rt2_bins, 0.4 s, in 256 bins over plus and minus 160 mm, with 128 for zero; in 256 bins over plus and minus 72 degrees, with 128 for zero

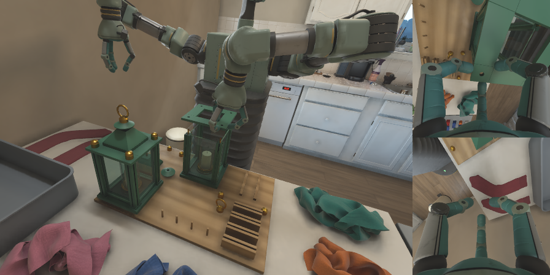R 370 -371 360, 0 0 -100, 55 -83 0, 34, tips 0 -25 146, 22 13 146, -22 13 146. L 419 56 253, -13 -12 -98, -69 -70 17, 40, tips 0 34 135, 23 -11 133, -22 -11 133. Base. Camera 963 186 530, -83 -27 -50, -36 93 9

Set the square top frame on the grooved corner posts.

0 128 128 128 128 128 128 193 128 128 128 128 128 128 128 128 128 129 130 111 128 128 128 211 128 128 128 128 128 128 128 128 128 128 128 128
